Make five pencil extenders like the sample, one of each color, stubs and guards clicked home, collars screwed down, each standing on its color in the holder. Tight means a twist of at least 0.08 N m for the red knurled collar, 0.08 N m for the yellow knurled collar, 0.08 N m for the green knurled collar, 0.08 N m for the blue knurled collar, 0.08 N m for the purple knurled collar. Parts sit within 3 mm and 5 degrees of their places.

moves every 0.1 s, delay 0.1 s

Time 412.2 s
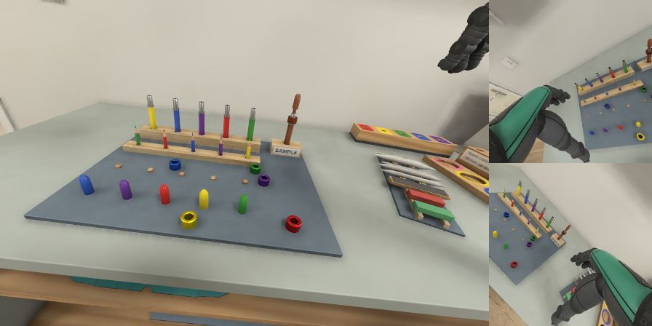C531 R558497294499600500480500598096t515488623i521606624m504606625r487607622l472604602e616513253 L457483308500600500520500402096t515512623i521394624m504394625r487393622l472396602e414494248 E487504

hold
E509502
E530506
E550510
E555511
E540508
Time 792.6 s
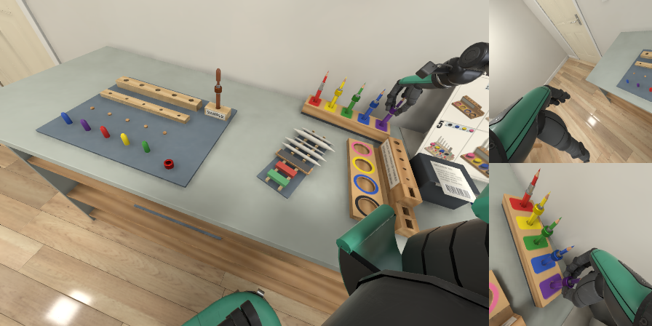C549 R628574382513599500507499600015t515532624i524561626m506563625r490540563l479540556e617535274 L384483274501600500575499434096t515512623i521394624m504394625r487393622l472396602e390494201 E468539

R500499502500554499500r500500497l500500498
R501499502500557499500
R501499502500558499500t502510497r500500497l500500498
R501499502500559499500
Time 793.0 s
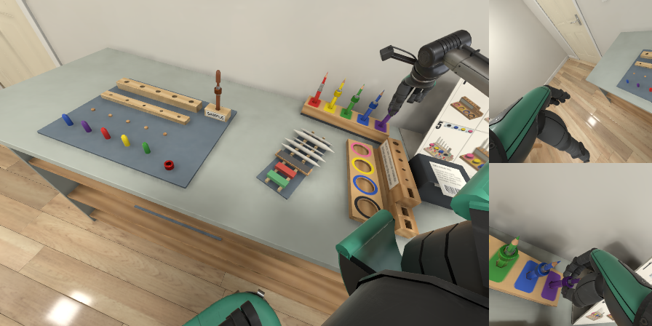C549 R628575383508599491576500565015t515532624i524561626m507562625r491540560l479540554e612534285 L384483274500600500575500434096t515512623i521394624m504394625r487393622l472396602e390495200 E468539

R501499501500559499500
R501499500499555499500r499501498l500501498
R500499499499535499500
R499499499499514499500
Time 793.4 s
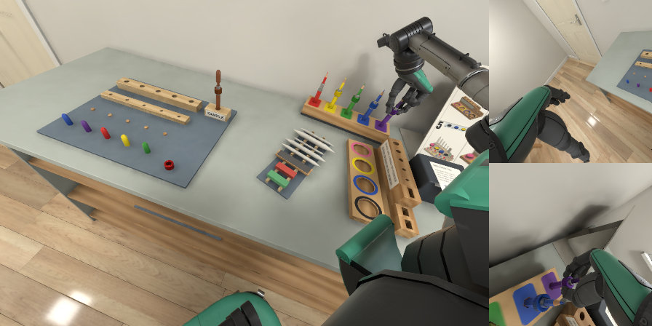C549 R628576383499599487600500498015t515532624i524561626m507562625r490541557l478541552e600532303 L384483274500600500575499434096t515512623i521394624m504394625r487393622l472396602e390494200 E468539

Rr500502499l500501499
hold
hold
hold
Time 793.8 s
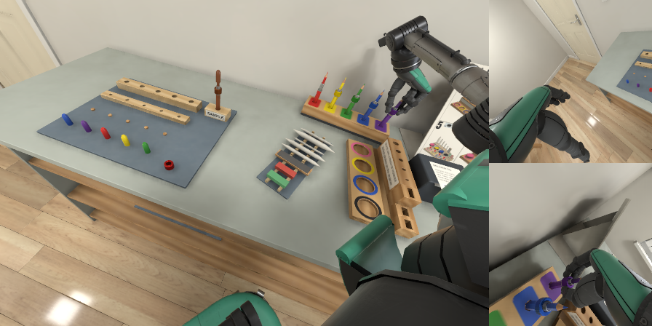C549 R628576383500599487600500496015t516532624i524561626m507562625r490542556l478542551e599532304 L384483274500600500575500434096t515512623i521394624m504394625r487393622l472396602e390494200 E468539

R500499499500499500500t500505499i499497499m500497499
R500499499500494500500t500499500i500499500m500499500
R500499499500475500500i500501500m500501500
R499499499500455500500t500499500i500502500m500502500e533506459
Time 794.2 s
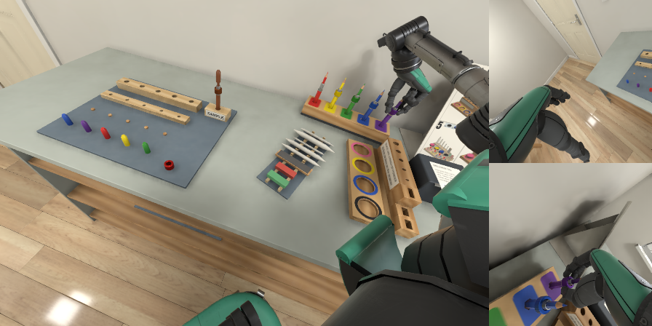C549 R628576383502599487599500511017t515530624i525561626m507563626r490542556l478542551e603532300 L384483274501600500575499434096t515512623i521394624m504394625r487393622l472396602e390494200 E468539

R499499498500444501500t500499500i500503500m500503500
R499500497500442501500t500498500i500503500m500503500
R499499498501441501500t500497500e523505454
R499500497501442501500t500499500i500502500r500499502l500499501
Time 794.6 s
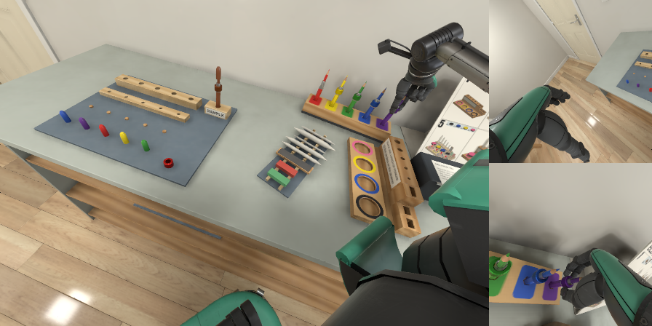C549 R628574382511599493559499580023t515528624i525565626m507566626r490542556l478542551e615533280 L384482274500600500575499434096t515512623i521394624m504394625r487393622l472396602e391494201 E468539

R500500498501445501500r500498503l501498502
R501500498501447501500i499501500r500498506l500499502e505507486
R501500499501449501500l500499502
R501500499501451501500r500500504l500499505
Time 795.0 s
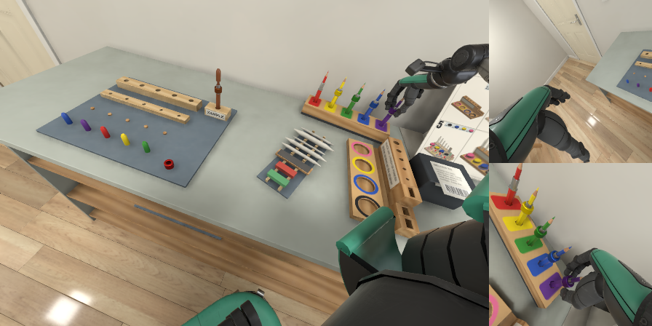C549 R628575382513599503487499599024t515528624i524566626m507566626r490540561l478540553e617537274 L384483274500600500575500434096t515512623i521394624m504394625r487393622l472396602e390494200 E468539

R502500499500452501500r500501503
R501499500500454501500r500500502e487499534
R501499500500456501500r500500502l501500502
R501499500500467501500
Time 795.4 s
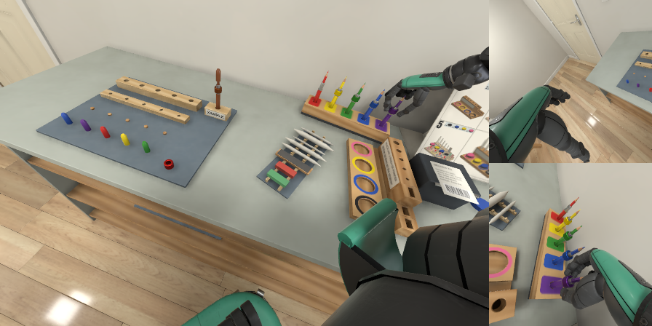C549 R629574381508599511428498570024t515528624i524566626m507567626r490540564l478539558e612535286 L384482274501600500575499434096t515512623i521394624m504394625r487393622l472396602e390494201 E468539

R500497500500484500500r500500502l501500502
Rr500500501l500500501
hold
R500500500i500498500m500498500
